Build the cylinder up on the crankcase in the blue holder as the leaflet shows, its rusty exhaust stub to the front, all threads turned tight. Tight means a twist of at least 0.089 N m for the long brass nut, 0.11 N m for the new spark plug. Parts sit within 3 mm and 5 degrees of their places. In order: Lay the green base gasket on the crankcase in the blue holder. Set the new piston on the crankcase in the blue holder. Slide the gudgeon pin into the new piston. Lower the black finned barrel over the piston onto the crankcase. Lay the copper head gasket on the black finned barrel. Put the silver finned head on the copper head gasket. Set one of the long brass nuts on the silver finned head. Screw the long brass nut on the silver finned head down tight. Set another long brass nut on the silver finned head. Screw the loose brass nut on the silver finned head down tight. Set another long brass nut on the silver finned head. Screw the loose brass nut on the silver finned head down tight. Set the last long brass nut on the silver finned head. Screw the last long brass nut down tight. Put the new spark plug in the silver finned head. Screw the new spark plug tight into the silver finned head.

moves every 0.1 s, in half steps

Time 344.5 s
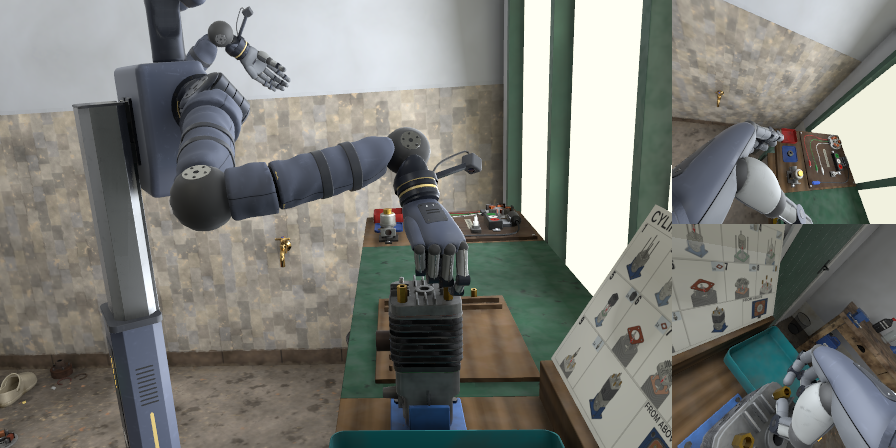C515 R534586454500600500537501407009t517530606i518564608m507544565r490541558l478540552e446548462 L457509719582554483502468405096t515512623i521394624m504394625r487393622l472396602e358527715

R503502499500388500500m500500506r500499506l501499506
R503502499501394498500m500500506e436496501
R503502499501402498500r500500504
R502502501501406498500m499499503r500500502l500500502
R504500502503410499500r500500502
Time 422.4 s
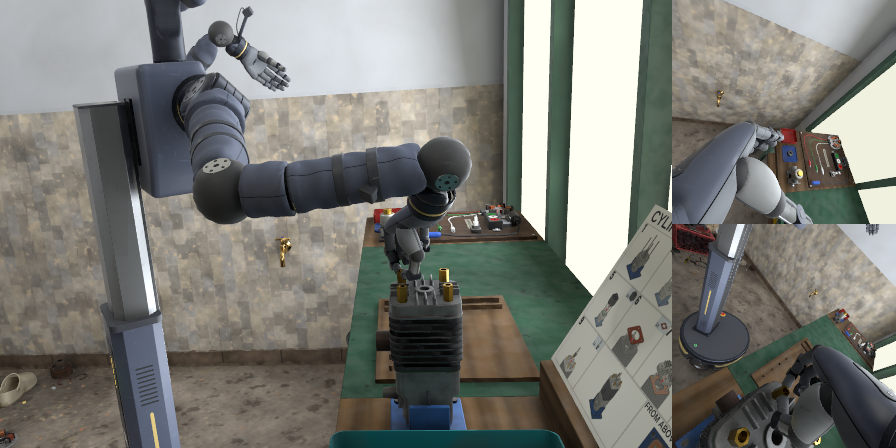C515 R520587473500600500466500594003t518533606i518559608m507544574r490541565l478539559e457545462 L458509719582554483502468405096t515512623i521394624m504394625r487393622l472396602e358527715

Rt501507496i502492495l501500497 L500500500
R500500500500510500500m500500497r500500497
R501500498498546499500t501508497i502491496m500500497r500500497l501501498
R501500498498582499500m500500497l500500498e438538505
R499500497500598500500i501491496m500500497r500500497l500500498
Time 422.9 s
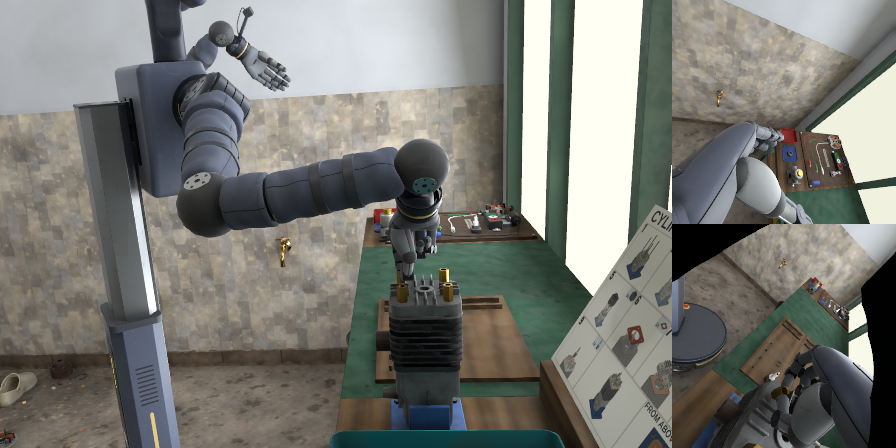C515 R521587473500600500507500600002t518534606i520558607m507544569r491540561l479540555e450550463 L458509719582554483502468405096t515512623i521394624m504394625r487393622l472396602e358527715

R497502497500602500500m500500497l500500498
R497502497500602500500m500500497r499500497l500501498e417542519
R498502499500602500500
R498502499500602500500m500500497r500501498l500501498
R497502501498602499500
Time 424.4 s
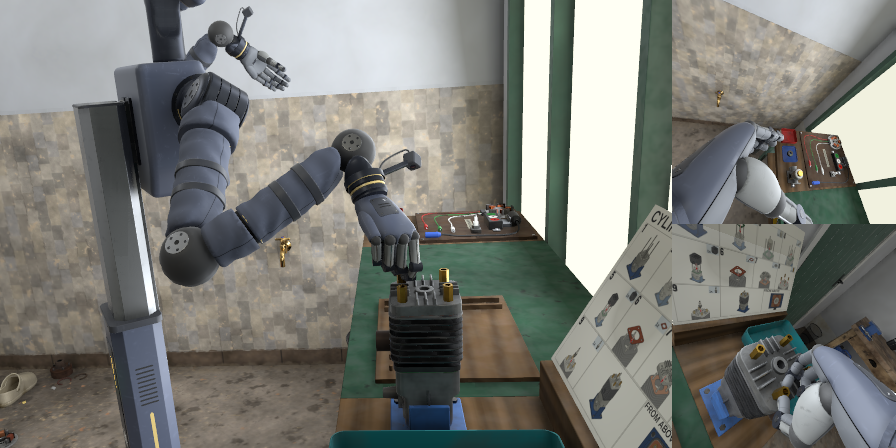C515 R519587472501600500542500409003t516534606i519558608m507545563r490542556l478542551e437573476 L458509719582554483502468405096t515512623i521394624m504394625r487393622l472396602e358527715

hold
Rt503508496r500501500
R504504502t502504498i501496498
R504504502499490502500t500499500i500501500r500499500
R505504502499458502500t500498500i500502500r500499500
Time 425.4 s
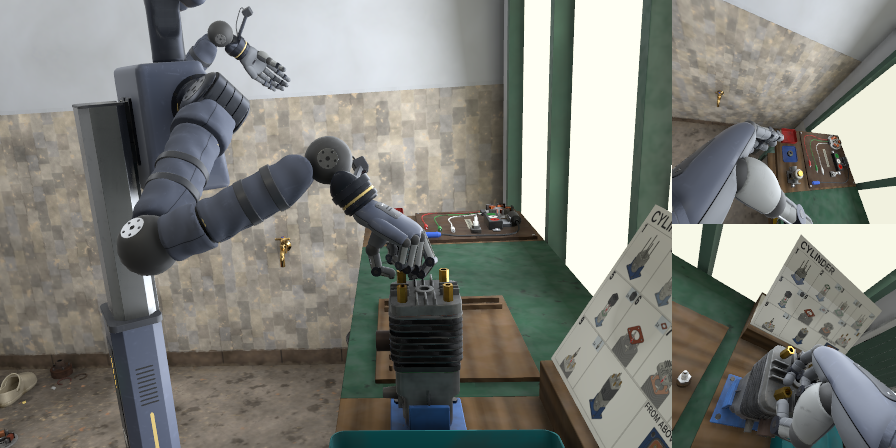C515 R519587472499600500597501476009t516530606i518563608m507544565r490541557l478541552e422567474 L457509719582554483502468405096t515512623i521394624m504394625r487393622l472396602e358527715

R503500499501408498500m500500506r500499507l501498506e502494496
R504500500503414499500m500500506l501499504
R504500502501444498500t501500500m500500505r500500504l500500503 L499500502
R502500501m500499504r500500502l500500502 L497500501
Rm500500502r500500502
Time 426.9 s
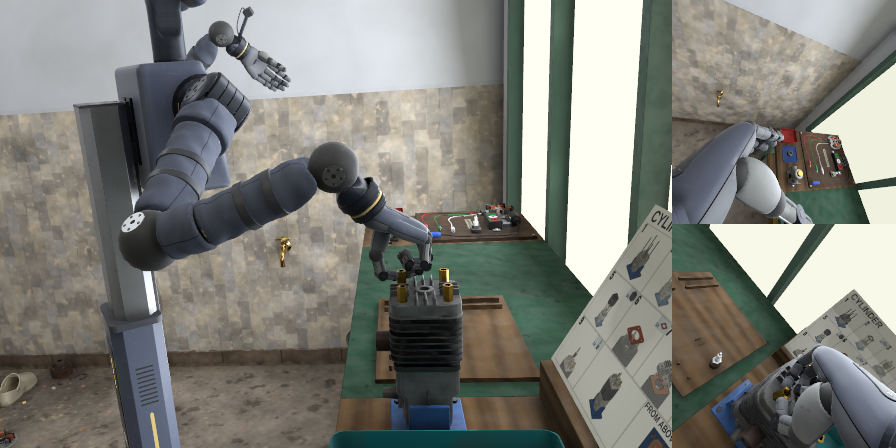C515 R520587472500600500597500526003t518532606i519556608m507543574r490540565l478539559e423565472 L458509719582554483502468405096t515512623i521394624m504394625r487393622l472396602e358527715

Rt503525485i505480484
R500500500500506500500m500500497r500500497l501501497
R499500502500516500500t503525484i505478483m500500497r500500497l501501497
R500500500500524500500m500500497
R500500500500528500500m500500497r500500497l500500498
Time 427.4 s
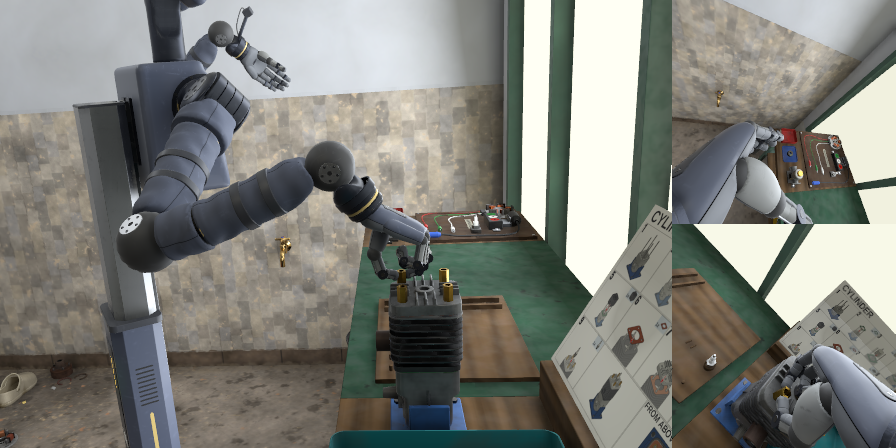C515 R520587472501600500599499513002t517533607i519557608m507543569r490540561l479540554e422565473 L458509719582554483502468405096t515512623i521394624m504394625r487393622l472396602e358527715

R500500500500528500500
R500502500499526502500m500500497r500501497l500500498
R500502500499526502500
R498502499502528501500t505525483m500500497r500501498l500501498
R498500499502528501500
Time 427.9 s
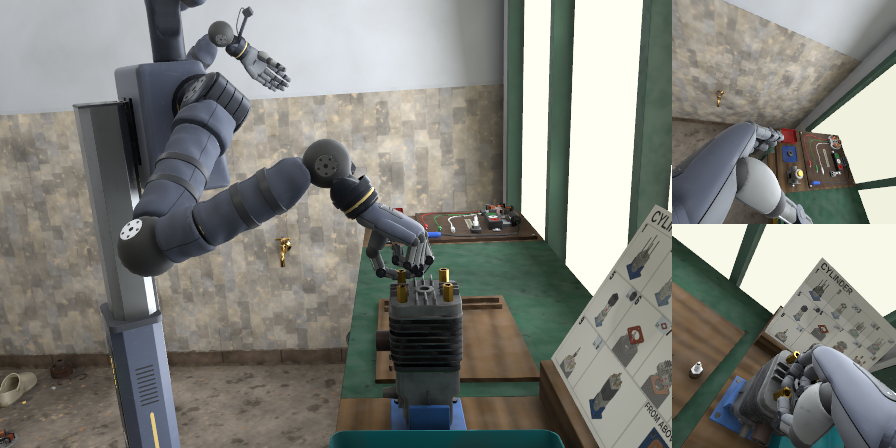C515 R520587472501600500599499487002t516534607i519557608m507544564r490541557l479540552e421568475 L458509719582554483502468405096t515512623i521394624m504394625r487393622l472396602e358527715

R500500500499528502500
R500502500500528500500m500501499r500501499l500501499
R498502499500528500500
R498500499499528502500
R500500500499528502500r499502499
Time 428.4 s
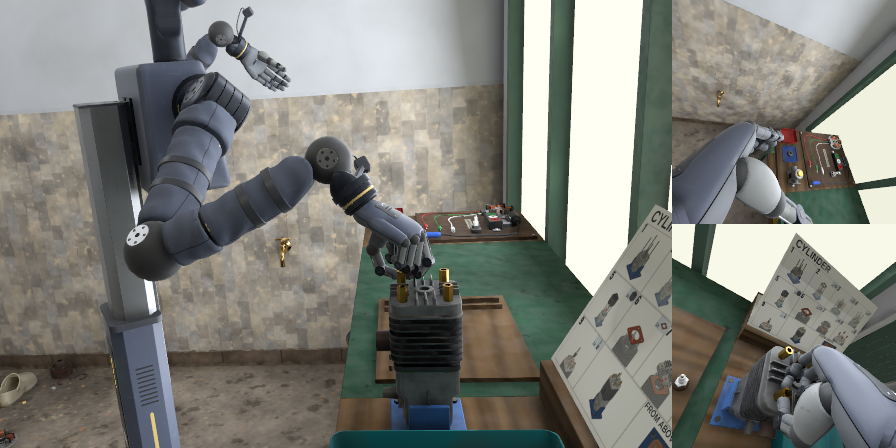C515 R520587472500600500593500462002t515534607i519557608m507544563r490542556l478542551e423570476 L458509719582554483502468405096t515512623i521394624m504394625r487393622l472396602e358527715

R498502499500526500500
R498502499500526500500
R498502499501528503500
R498502499501528503500
R498502499500522500500
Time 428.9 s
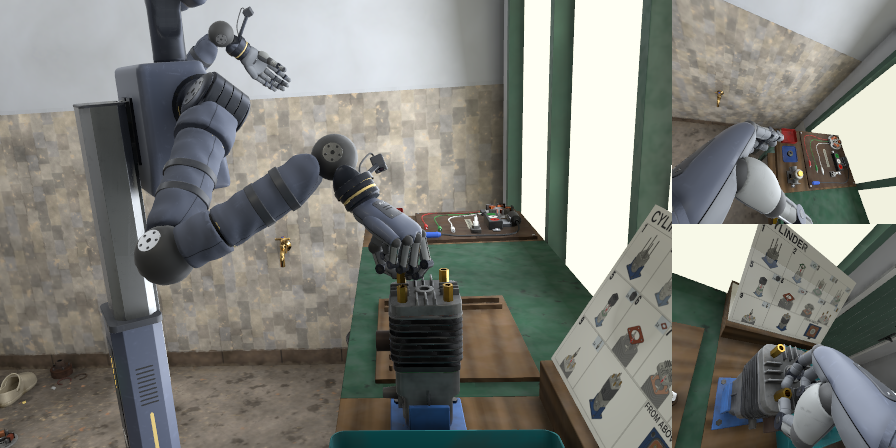C515 R520587472500600500581500441002t514534607i519557609m507544563r490543556l478542550e426572477 L458509719582554483502468405096t515512623i521394624m504394625r487393622l472396602e358527715

R498502499500512500500
R498502499
Rt509525482
hold
Rt505514492i502487492
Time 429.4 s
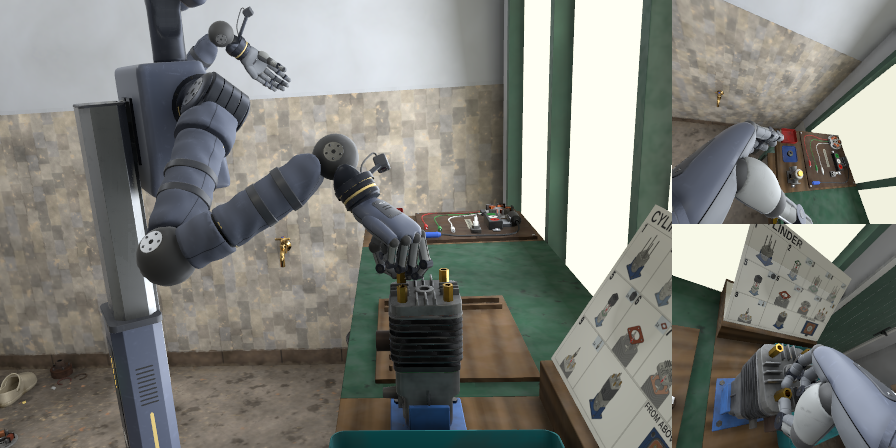C515 R520587472501600500579499439002t514534607i519557609m507544563r490543556l478542550e427573477 L458509719582554483502468405096t515512623i521394624m504394625r487393622l472396602e358527715

Rt499500500i500499500
Rt499498500i499502500
Rt499497500i497503500
Rt500496500i499504500
Rt501493500i499509499m500499503r500499502l500499501
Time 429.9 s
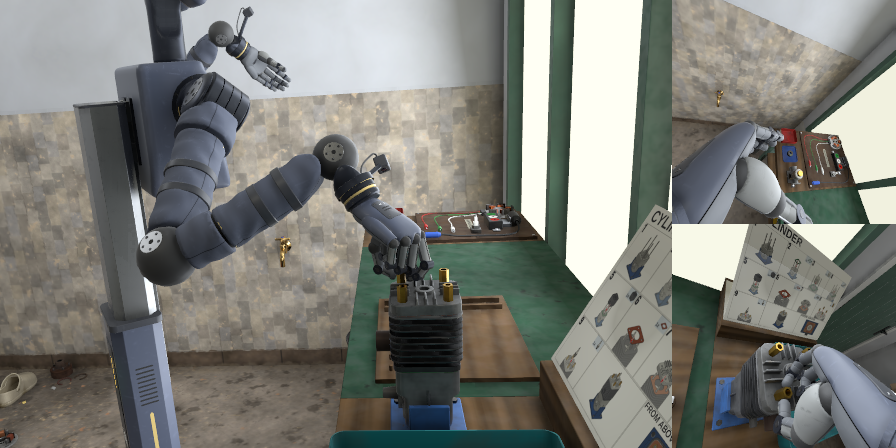C515 R519588472500600500579500439008t513530607i519561609m507544563r490543556l478542550e427573477 L458509719582554483502468405096t515512623i521394624m504394625r487393622l472396602e358527715

Rt502495499i499508499m500500506r501496504l501498505
Rt503497499m500499507r500499505l500499504
Ri499502500m500500506r500499503l501498504
Rt502500500m499500505r500501504l501499504
R500492500500498500500l501499504
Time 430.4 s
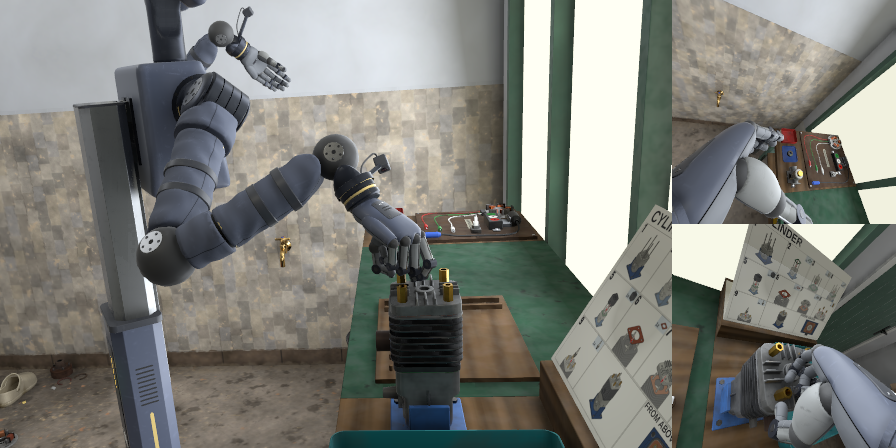C515 R519587472500600500579500439015t517526606i517568608m506544573r490541562l479539557e427573477 L458509719582554483502468405096t515512623i521394624m504394625r487393622l472396602e358527715

R500480500500492500500t501501500r500501503l500501503
R500468500500488500500m500500501r500500502l500500502
R500458500500486500500
R500460500500486500500r500499501
R500472500500490500500r500499501
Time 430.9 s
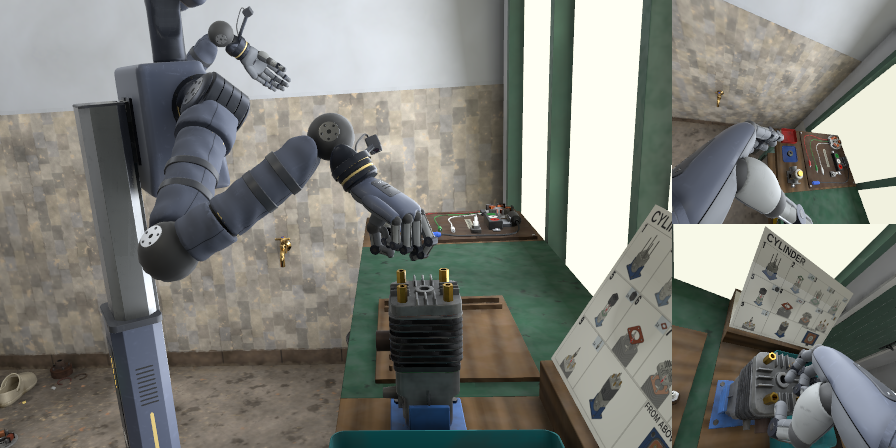C515 R519579472500600500585500447014t517526606i517568608m506544574r490541565l479539560e429570475 L458509719582554483502468405096t515512623i521394624m504394625r487393622l472396602e358527715

R500484500500494500500
hold
R500498500
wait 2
Rt500499501i500501502m500500501
Rt501494509i499508511m500501512
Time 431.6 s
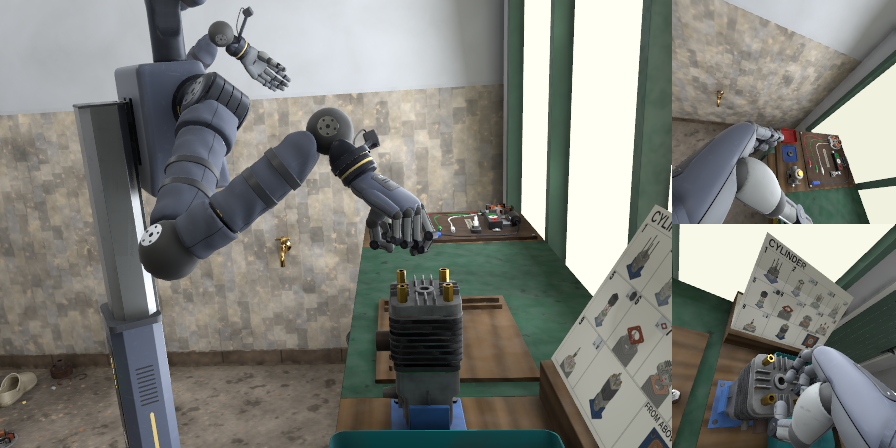C515 R519577472500600500586500450015t517526607i517569610m506543575r490540566l479539560e429570474 L458509719582554483502468405096t515512623i521394624m504394625r487393622l472396602e358527715

Rt500480517i501522517m499513534
Rt499469515i503531512m499544546
Rt500469507i506526504m501557536
Rt499482500i505511500m501543514
Rt498492498i504505499m501524501
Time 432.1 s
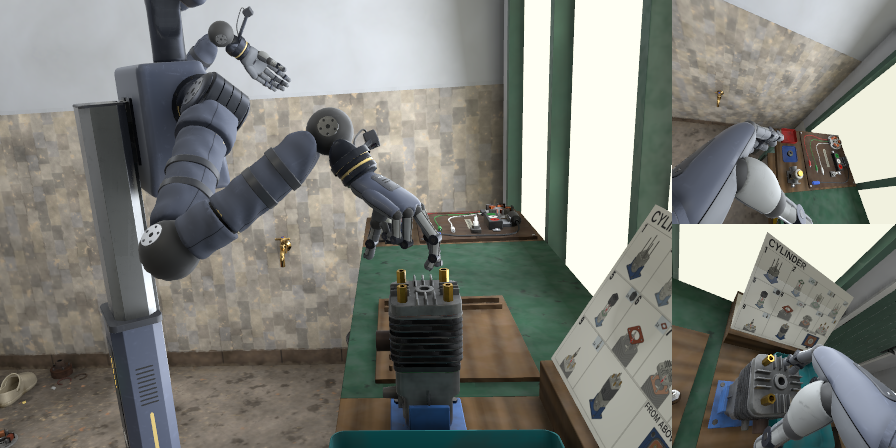C515 R519577472500600500586500450096t517489623i522603625m506599625r490540566l479539560e429570474 L458509719582554483502468405096t515512623i521394624m504394625r487393622l472396602e358527715

hold
Rm500505500
hold
hold
R502488505497496497500t500512501i500490501m500493500
R503478512494490493500t500518501i500484501m500487500
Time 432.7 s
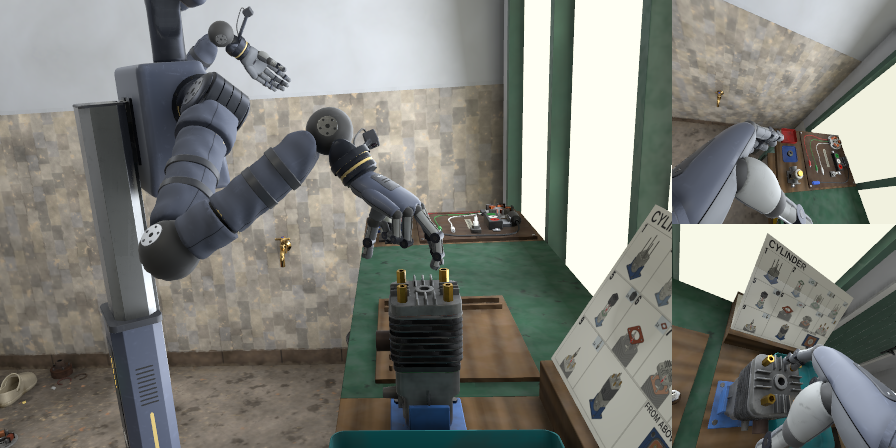C515 R520576472501600499587499450096t515491623i524603625m506604625r490540566l479539560e430570474 L458509719582554483502468405096t515512623i521394624m504394625r487393622l472396602e358527715

R505482522491482491500t500516501i500486500m500487500
R506494529488476488500t500514500i500488500m500487500
R508510535488472488500t500514500i500487500m500487500
R510524535490468489500t500512500i500487500m500488500
R512536536491466491500t500509500i500490500m500488500
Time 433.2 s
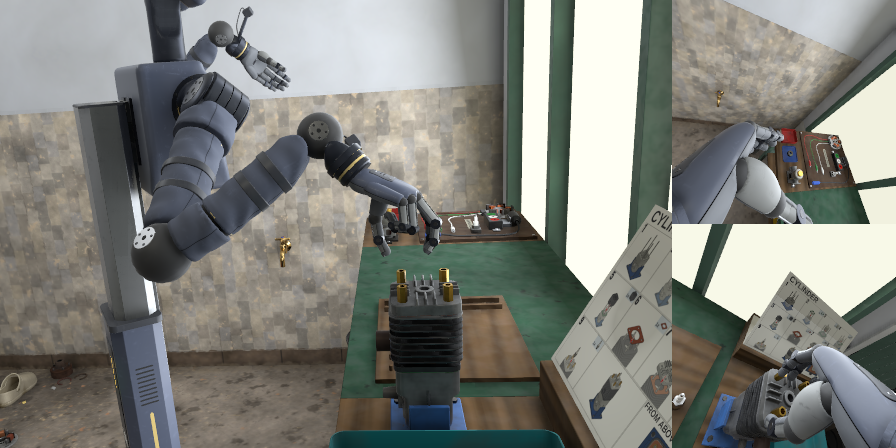C515 R522576480512599491595486472050t515516624i524579625m506582625r490540566l479539560e425571477 L458509719582554483502468405096t515512623i521394624m504394625r487393622l472396602e358527715

R513546539492466494500t500502500i500495500m500495500e470506513
R514554542495466498500t500502500i500497500m500496500e476502509
R515560540496466498500e484500506
R515566540497466501500t501514498i499492499m500493499r500500498l500501498
R515570540498466505500t500503500i500498500m500498500r499500500l500501500
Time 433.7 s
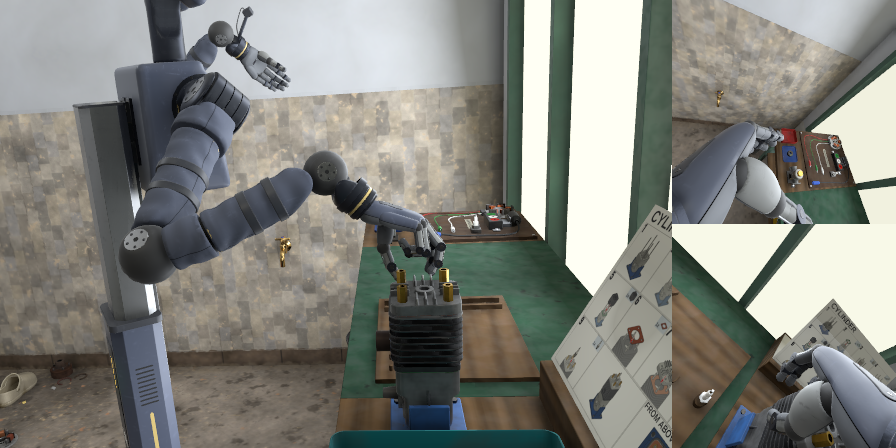C515 R526591491518598490598483505035t515523624i523571625m506574625r490540565l478539559e420572479 L458509719582554483502468405096t515512623i521394624m504394625r487393622l472396602e358527715

R516572538500466509500t501513498i500494499m500493499r500500498l500500498
R516576538504468511500t499493501i501504501m500502501r500500501l501500501
R517578536505468513500
R516578533504470515500r500500502
R514572528504474515500i500502500
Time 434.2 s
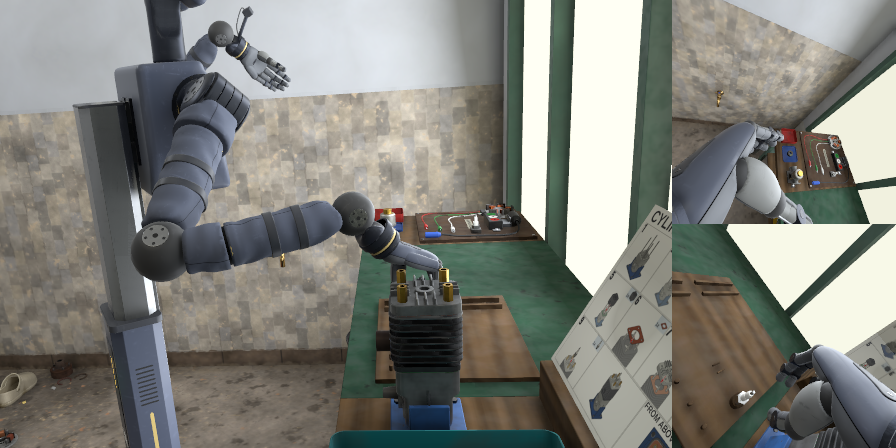C515 R530612501508600496594493535037t515521624i524572626m506573625r490540566l479539559e427570475 L458509719582554483502468405096t515512623i521394624m504394625r487393622l472396602e358527715

R510562522506480516500
R507546514504488511500
R504530506502492505500
R501514503
hold
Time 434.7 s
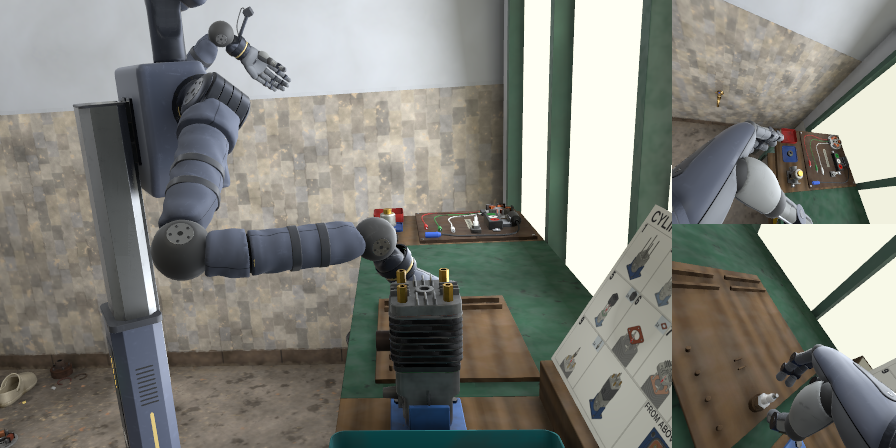C515 R532624505500600499589500545038t515520624i524573626m506574625r490540566l479539560e434570473 L458509719582554483502468405096t515512623i521394624m504394625r487393622l472396602e358527715

hold
hold
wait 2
R500514500
R500528500502502501500
R500536500
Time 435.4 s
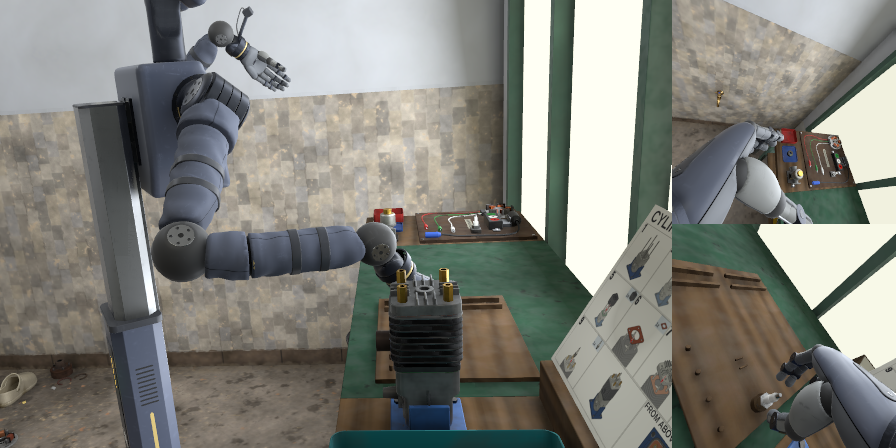C515 R532626505500600500589500545038t515520624i524573626m506574625r490540566l479539560e434571474 L458509719582554483502468405096t515512623i521394624m504394625r487393622l472396602e358527715

R500538500500502500500
R500534500
R498530499
R498524499
R500516500
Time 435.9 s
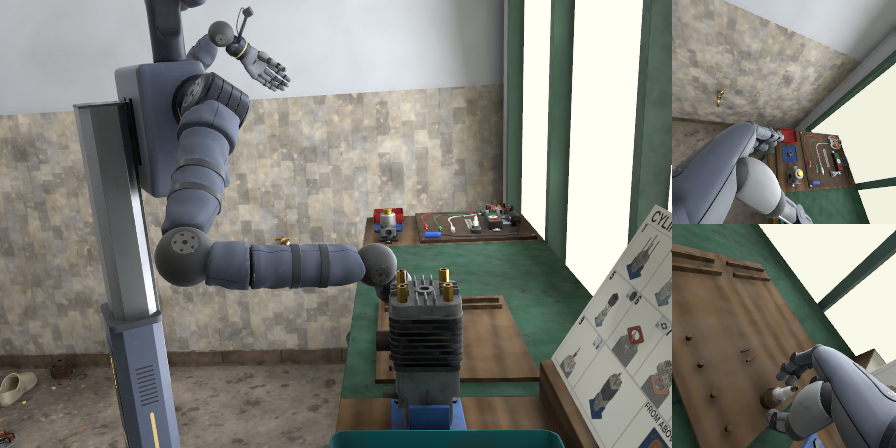C515 R532635505500600500590500544038t515520624i524573626m506574625r490540566l479539560e434574477 L458509719582554483502468405096t515512623i521394624m504394625r487393622l472396602e358527715

R500508500
R500502500
hold
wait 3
R500498500
hold
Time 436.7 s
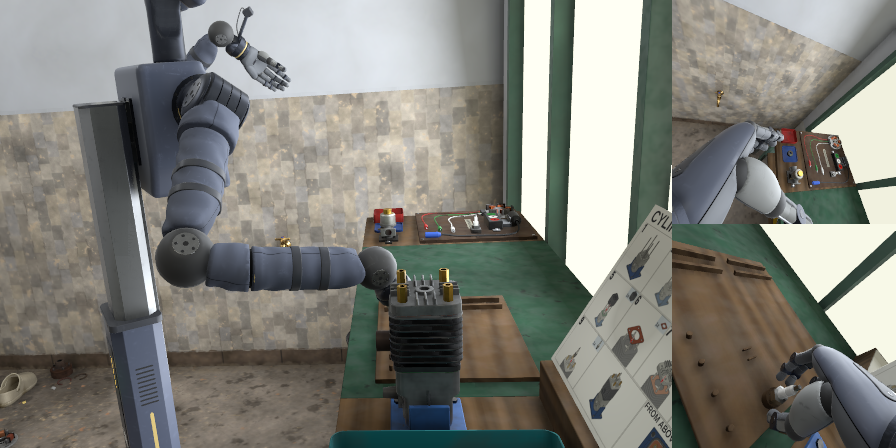C515 R532636505500600500590500544038t515520624i524573626m506574625r490540566l479539560e435574477 L458509719582554483502468405096t515512623i521394624m504394625r487393622l472396602e358527715

hold
hold
Rt500505500i500495500m500495500
hold
Rt500505500i500494500m500495500
Rt500504500i500494500m500495500
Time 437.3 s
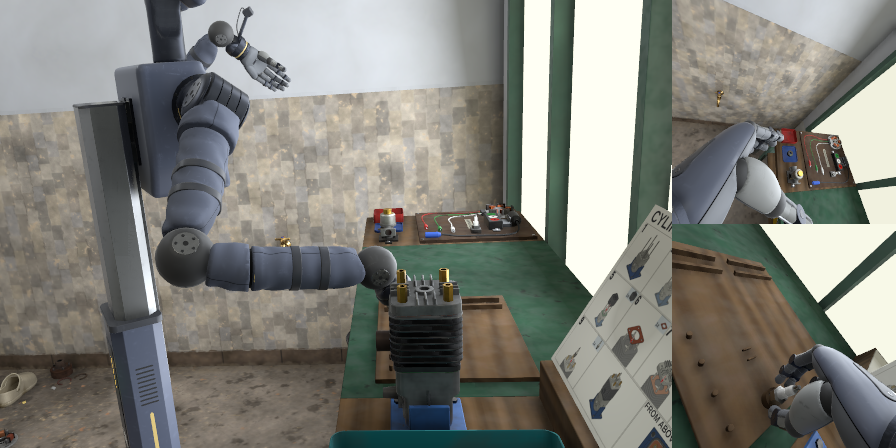C515 R532636505500600500590500544027t515525624i524567626m506568625r490540566l479539560e435574477 L458509719582554483502468405096t515512623i521394624m504394625r487393622l472396602e358527715

Rt500504500i500494500m500495500
Rt500504500i500494500m500495500
Rt500504500i500494500m500495500
Rt500504500i500496500m500495500
R500500500t500499500i500499500m500494500
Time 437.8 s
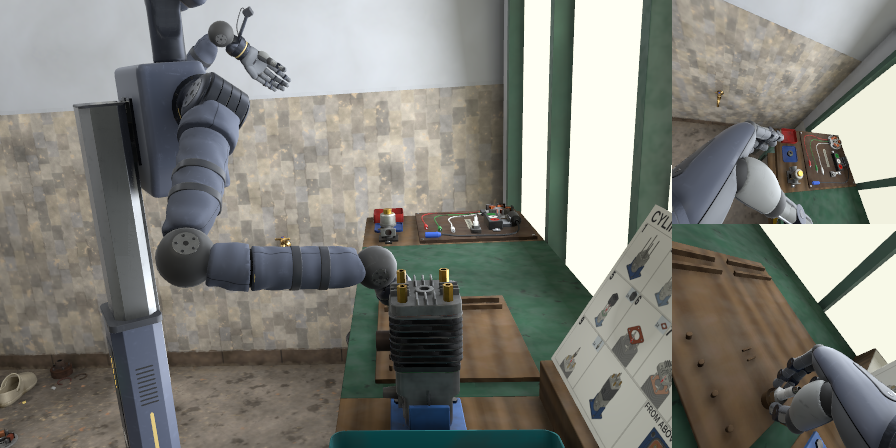C515 R532636505500600500590500544017t515529625i524561626m506561626r490540566l479539560e435574477 L458509719582554483502468405096t515512623i521394624m504394625r487393622l472396602e358527715

Rt501510498i499493498m500496498r500500499l500500499
Rt502520493i498489496m500492495r500500497l500500497
Rt502521493i498489496
R500490500t502521493i497488496m500491496r500500497l501500497
R500474500m500490496r500500497
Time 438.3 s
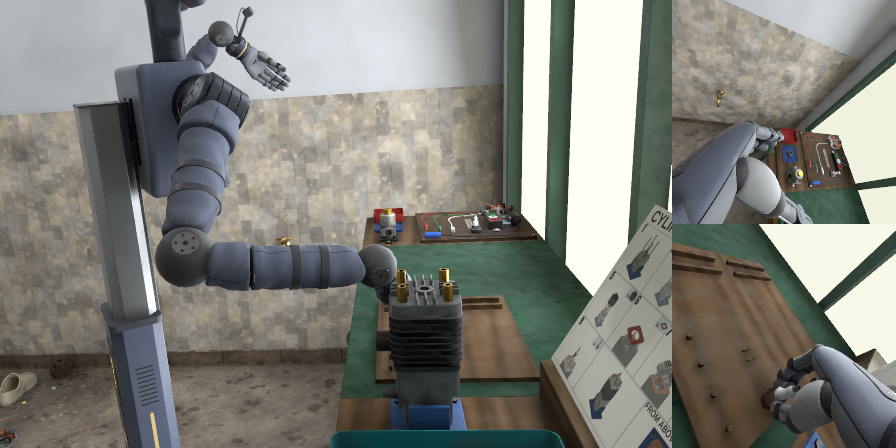C515 R532634505500600500590500544014t515531624i524560626m506561625r490540562l479539556e435574477 L458509719582554483502468405096t515512623i521394624m504394625r487393622l472396602e358527715

R500460500l501500498
R500452500r500500497l500500498
R499438497498496495500t503523492i498486495m499489495l500500498
R497420492494490489500t503526490i497485494m499488494r500501497l500500498
R496410485492484483500t504528489i497483494m499487494l500501498
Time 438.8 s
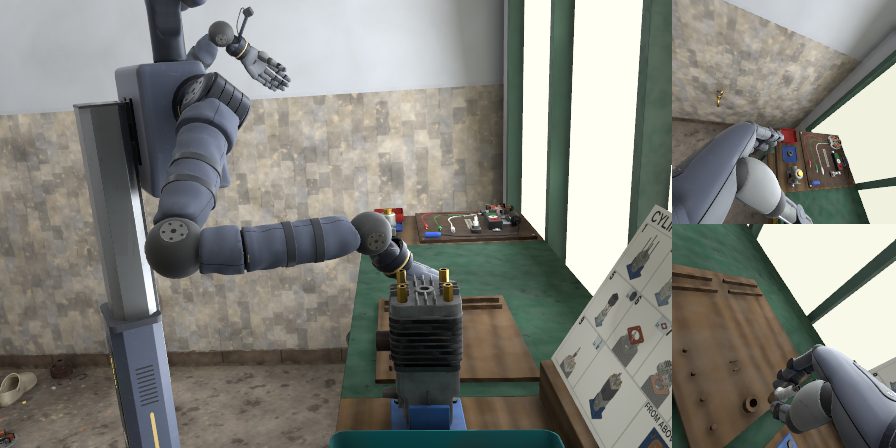C515 R532617504506600498587496548014t514531624i524560626m506560625r490540558l479540553e432568473 L458509719582554483502468405096t515512623i521394624m504394625r487393622l472396602e358527715

R493410481489476480500r500501498
R493416481487472481500l500501499
R494424480486472483500r499501499l500501499e482488496
R496430476485472484500e487504505
R496434474482470485500e495510506
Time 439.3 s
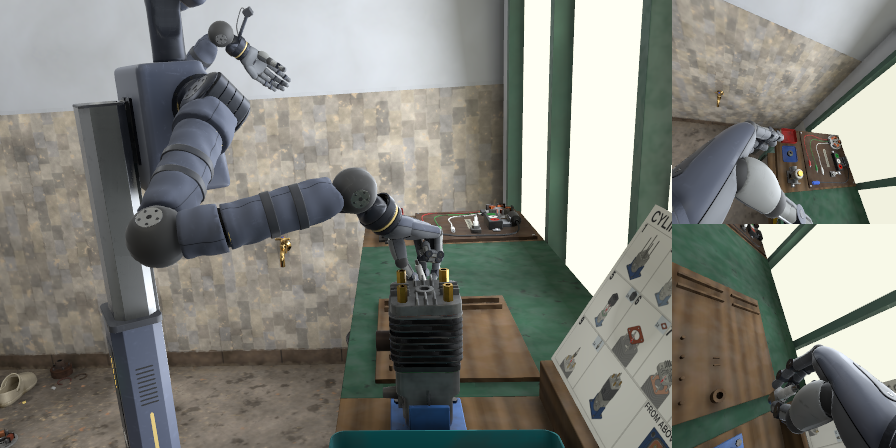C515 R531596497525596489571490570013t514532624i525559626m505560625r490542557l478541551e427563470 L458509719582554483502468405096t515512623i521394624m504394625r487393622l472396602e358527715

R495436473481470489500r500501499e504504502
R493440473482470492500
R496442470481468494500e517484488
R495444467479468497500e526492490
R495446467479470502500e533484486
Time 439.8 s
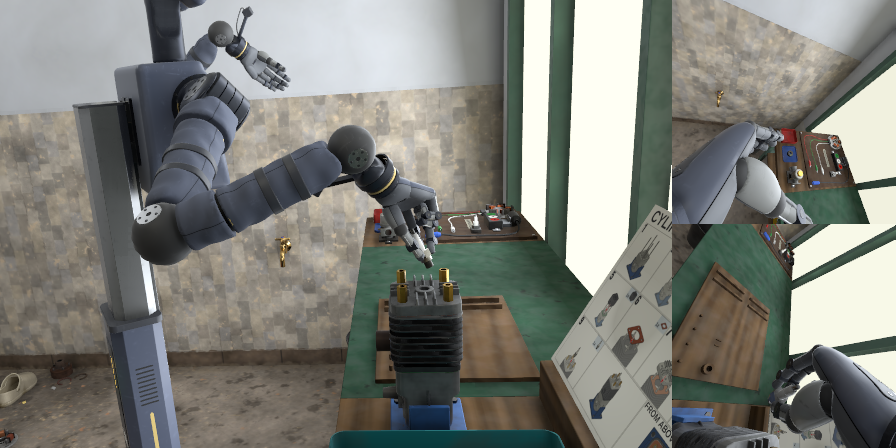C515 R530581490535592481549499587013t514532624i525559626m505560625r490542556l478541551e430561468 L458509719582554483502468405096t515512623i521394624m504394625r487393622l472396602e358527715

R498452466480470506500e537472482
R498456466482468510500e546478486
R497460463485468513500e548478487
R497466463487468514500
R497474468490468517500
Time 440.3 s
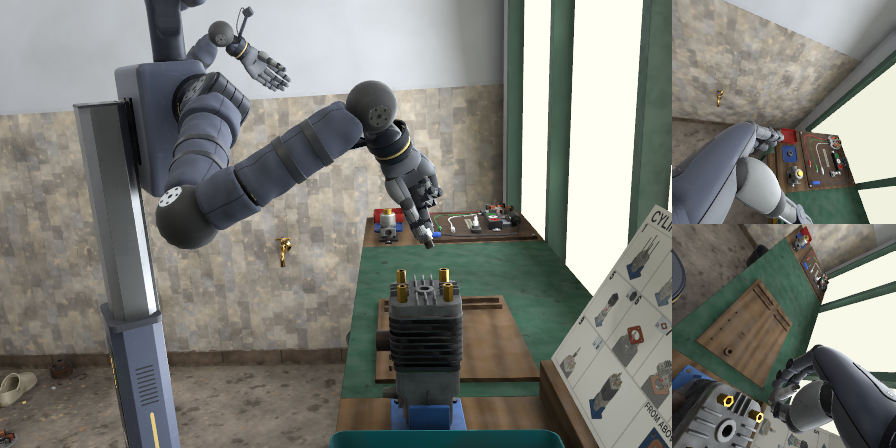C515 R529568479533592478517517597013t514532624i525559626m505560625r490542556l478541551e441554464 L458509719582554483502468405096t515512623i521394624m504394625r487393622l472396602e358527715

R498480471494470519500t504520493i496487495m500491496r500501499
R501482470495470520500
R500488471497468521500
R499494473499468522500t504521493
R499500473502470521500
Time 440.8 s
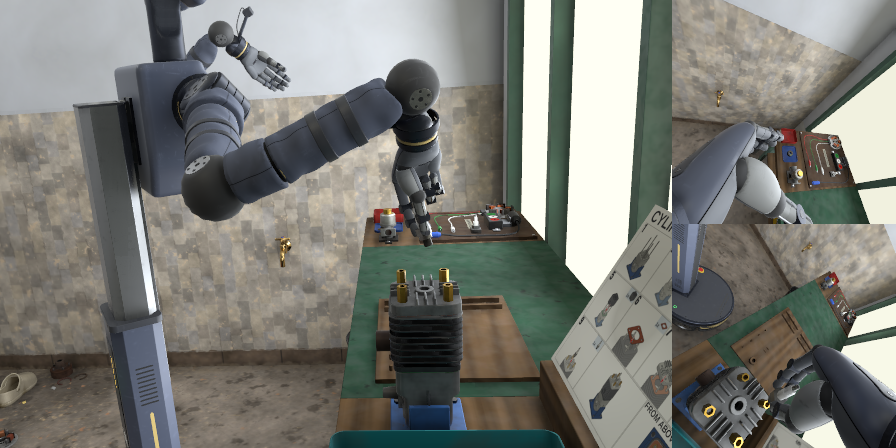C515 R528565472521596484484520597014t516531624i524560626m505560625r490543556l478541551e453544461 L458509719582554483502468405096t515512623i521394624m504394625r487393622l472396602e358527715

R499506473504470520500t503521492
R499512473506472520500t502522492
R500520476510472522500e539460500
R501530478511474520500t502523492i497485494e535456501
R502538481511476518500m500490496e538460504
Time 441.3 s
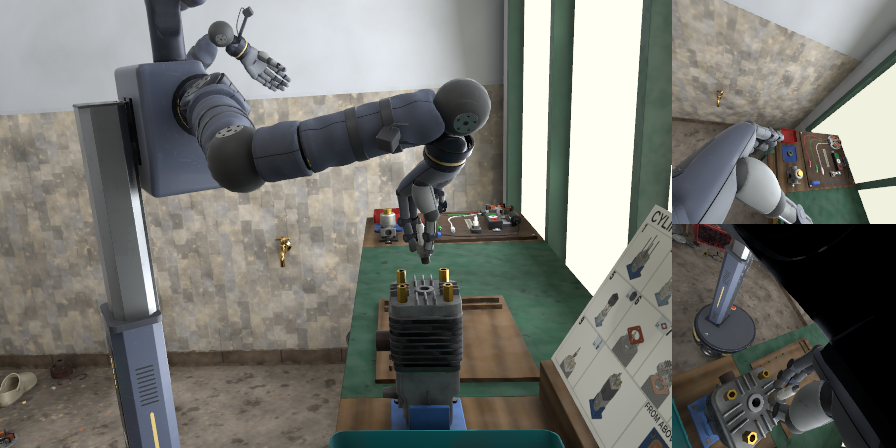C515 R527571466505600496456506590014t516531624i524560626m505560625r490543556l478541551e463534461 L458509719582554483502468405096t515512623i521394624m504394625r487393622l472396602e358527715

R500540485509484513500t502524491
R500536491504492506500t502525491i498484494
R499524497501498503500
hold
hold
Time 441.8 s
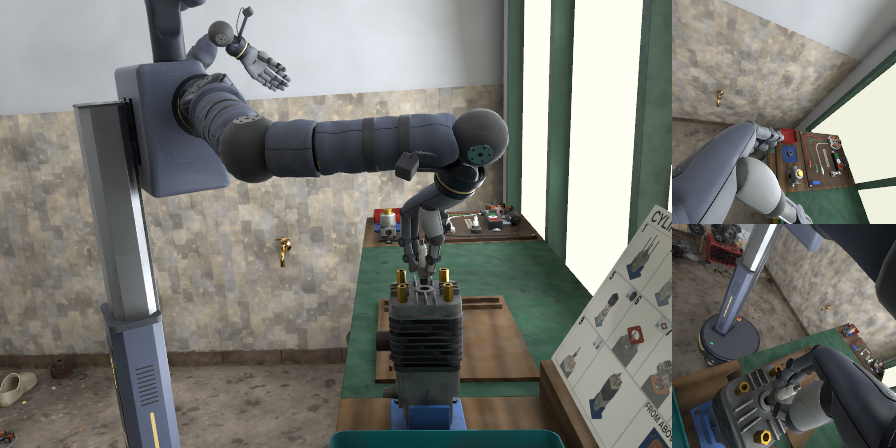C515 R527578464500600500451500587013t515532624i526559626m505560625r490543556l478541551e468531462 L458509719582554483502468405096t515512623i521394624m504394625r487393622l472396602e358527715

R500500500t502521493i496487495m501490496
Rt502519493m501491496
R500504500
R501510498
R501512498
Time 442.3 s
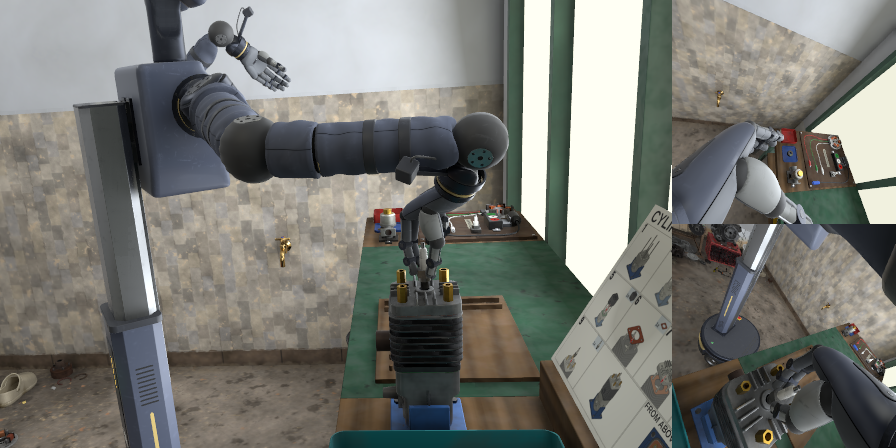C515 R527579464500600500451500587014t515531624i525559626m506560626r490543556l478541551e468531462 L458509719582554483502468405096t515512623i521394624m504394625r487393622l472396602e358527715

R500510500
R499510502
R500512500t503523492i496486494m499490495
R500512500t504525491i496485494m499489495
Rt504528489i496484493m499488494
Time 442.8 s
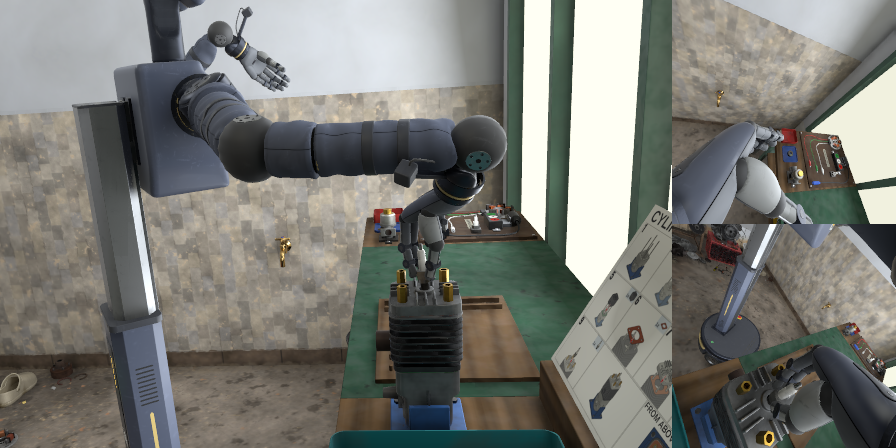C515 R527580464500600499451501587013t515531624i525558626m506560625r490543556l478541551e468531462 L457509719582554483502468405096t515512623i521394624m504394625r487393622l472396602e358527715

hold
hold
Ri495483493m500488495
R501506498
R501500498
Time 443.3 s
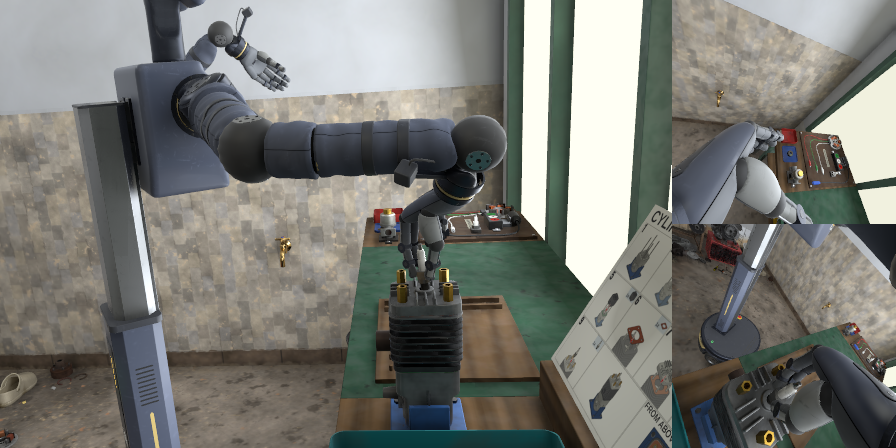C515 R527580464500600499451501587012t515532624i525559626m505560625r490543556l478541551e468531462 L457509719582554483502468405096t515512623i521394624m504394625r487393622l472396602e358527715

R501494498
R501490498
R500488500
hold
hold
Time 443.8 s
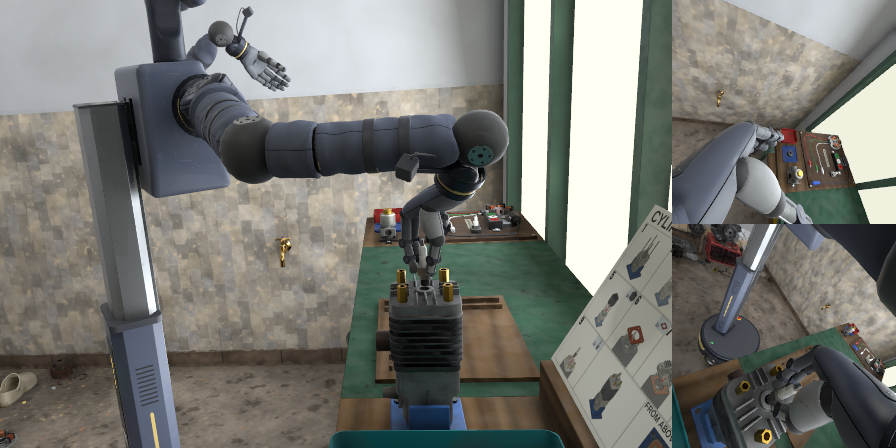C515 R527578464500600500451500587012t515532624i525559626m505560625r490543556l478541551e468531462 L458509719582554483502468405096t515512623i521394624m504394625r487393622l472396602e358527715

hold
hold
R501506498
R500512500
R500512500
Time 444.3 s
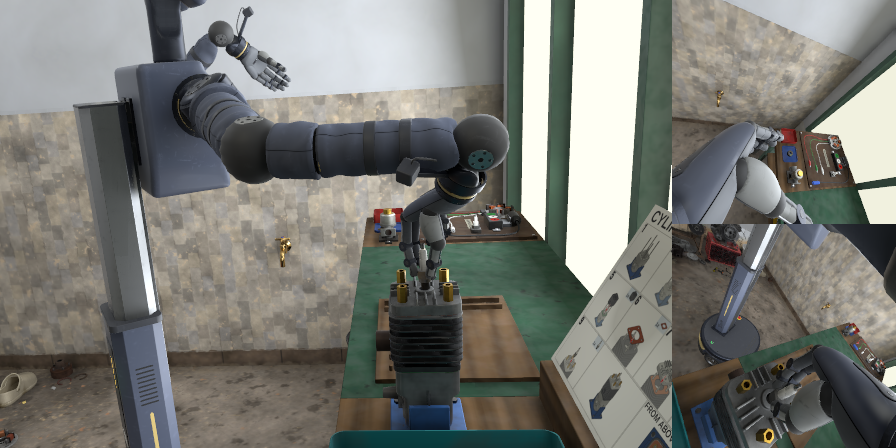C515 R527580464500600500451500587012t515532624i525559626m505560625r490543556l478541551e468531462 L458509719582554483502468405096t515512623i521394624m504394625r487393622l472396602e358527715

R500508500
R500510500
R500512500
hold
R501512498
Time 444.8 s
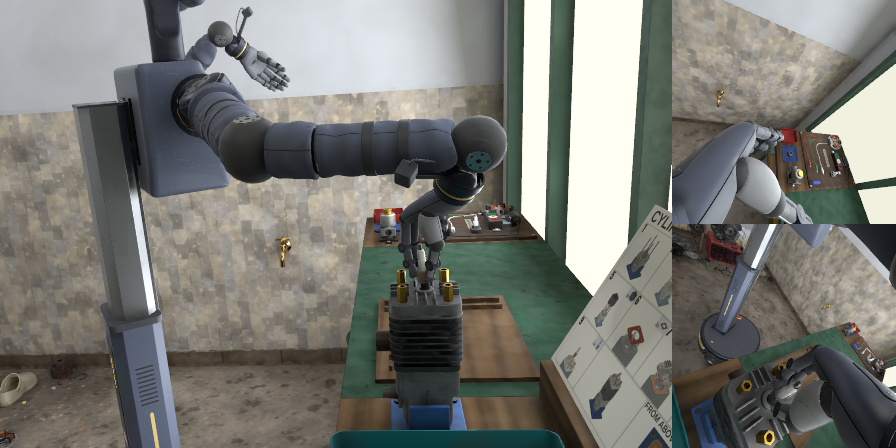C515 R527580464500600500451501587012t515532624i525559626m505560625r490543556l478541551e468531462 L457509719582554483502468405096t515512623i521394624m504394625r487393622l472396602e358527715

hold
hold
R501504498
R502498496
R502492496
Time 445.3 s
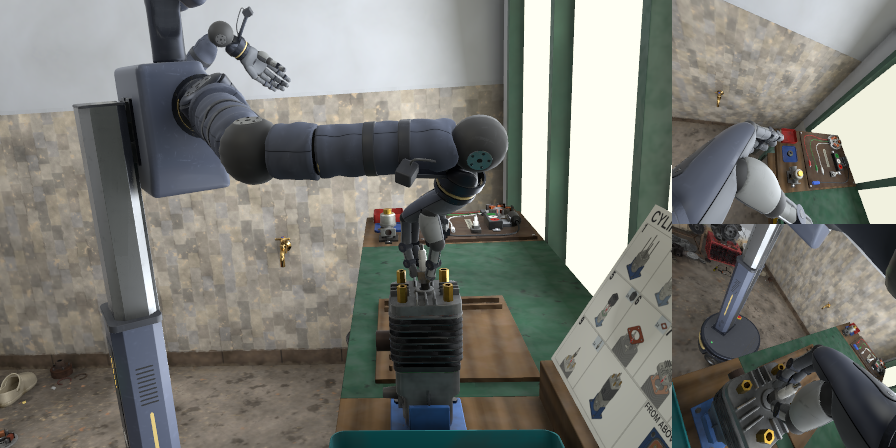C515 R527580464500600500451500587012t515532624i525559626m505560625r490543556l478541551e468531462 L458509719582554483502468405096t515512623i521394624m504394625r487393622l472396602e358527715

R501488498
hold
hold
Rt504526490i495482492
hold
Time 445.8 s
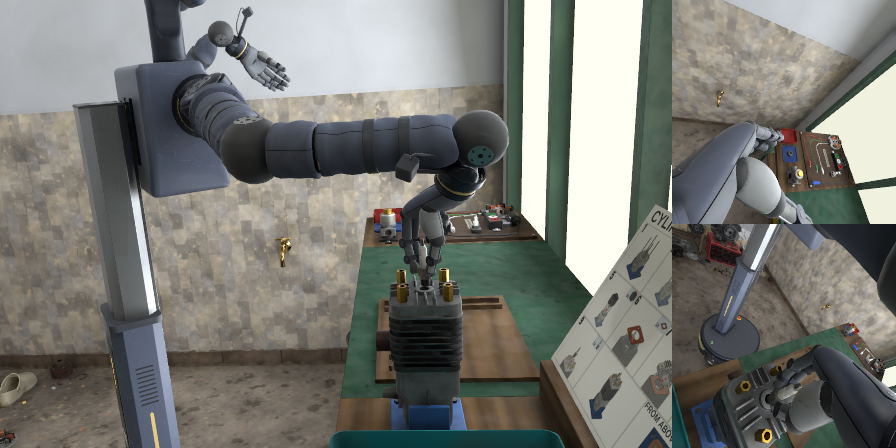C515 R527578464500600500451500587013t515532624i524559626m505560625r490543556l478541551e468531462 L457509719582554483502468405096t515512623i521394624m504394625r487393622l472396602e358527715

R500500500
hold
R497502501
R497506501
R497510501t501528489
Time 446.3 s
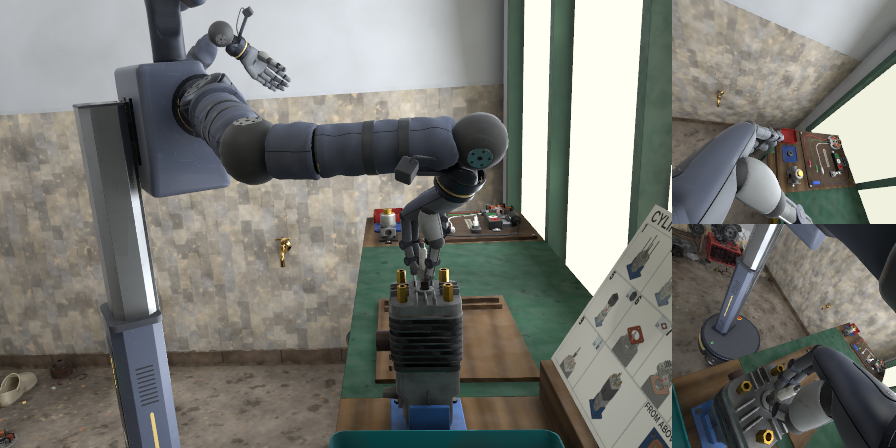C515 R527579464500600500451500587013t517531624i523559626m505559625r490543556l478541551e468531462 L458509719582554483502468405096t515512623i521394624m504394625r487393622l472396602e358527715

R497510501
R500508500
R500510500
R502508501
Rt500527490i498482493
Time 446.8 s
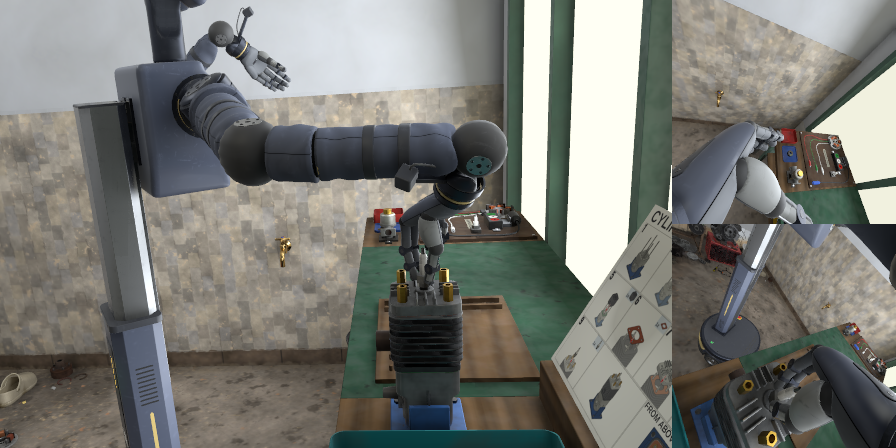C515 R527581464500600500451500587013t516531624i523559626m505559625r490543556l478541551e467532462 L458509719582554483502468405096t515512623i521394624m504394625r487393622l472396602e358527715

hold
hold
R501502498500544500500t500525491i497485494m501490495
R501502498500588500500t499522492i497486494m501491496
R501500498501604498500t500521493m501492496
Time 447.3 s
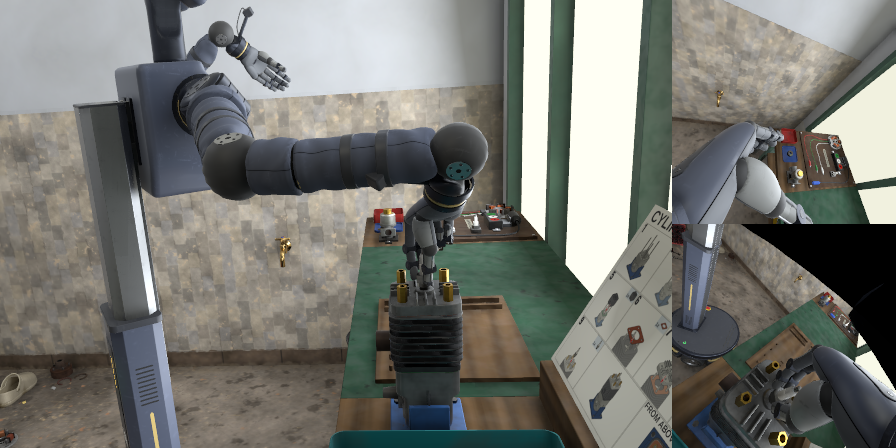C515 R527581464499600500491500600013t513531624i525558625m506560625r490543556l478541551e461536461 L458509719582554483502468405096t515512623i521394624m504394625r487393622l472396602e358527715

R501502498501606498500t502519494i496487495e414568500
R503502499500606500500i496488495m500491496e417578513
R503502499498606499500t505518494e420576521
R503502499498606499500i496488496m499492497
R502502496500606500500
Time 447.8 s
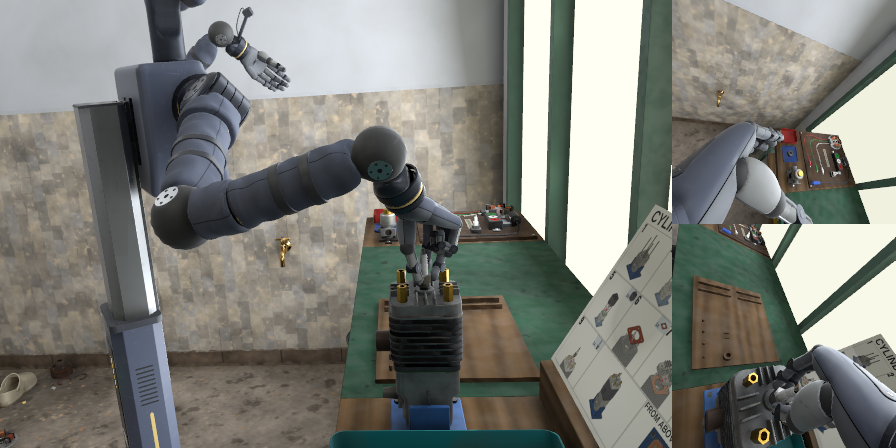C515 R527581464500600499578501562014t513531624i524559626m506561625r490543556l478541551e440555464 L457509719582554483502468405096t515512623i521394624m504394625r487393622l472396602e358527715

R502502496500606500500t505518494e439538523
R502502496500606500500e460550530 Le505506502
R501502498500606500500
R499502497500606500500e494530519
R499502497500606500500
